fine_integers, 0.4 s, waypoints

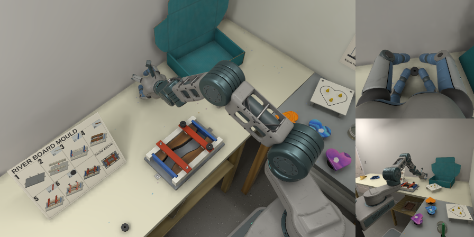R 869 -14 35, 84 -8 -54, -45 -67 -59, 38, tips 0 -29 157, 29 0 157, 0 28 157, -29 0 157. Base. Camera 111 435 1049, 43 -35 -83, -65 -76 -1
86942,-1372,3465,-22702,10684,-12837,3813,0,-2931,15706,2898,0,15702,0,2782,15721,-2916,0,15742,0,0,0

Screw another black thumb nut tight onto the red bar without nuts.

86834,-1377,3275,-22717,10689,-12824,2282,0,-2198,15428,1718,0,15259,0,1599,15275,-1663,0,15303,-6,1,1
